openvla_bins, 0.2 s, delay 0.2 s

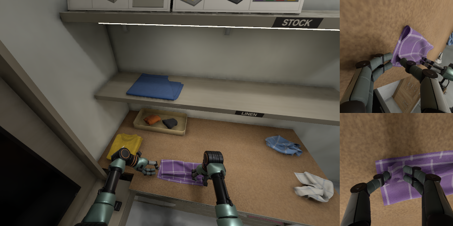R 175 381 749, -10 73 68, -98 -19 6, 28, tips 0 -23 144, 12 22 147, -12 23 147. L -88 340 767, 67 52 53, 72 -64 -28, 16, tips 0 17 145, 12 -16 146, -12 -16 147. Base. Head 0 42. Camera 1604, 0 -74 -67

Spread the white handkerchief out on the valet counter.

131 121 118 128 127 130 82 128 124 129 128 134 128 128 133 128 125 123 120 143 137 140 33 128 128 128 128 128 128 128 128 128 128 128 128 128 128
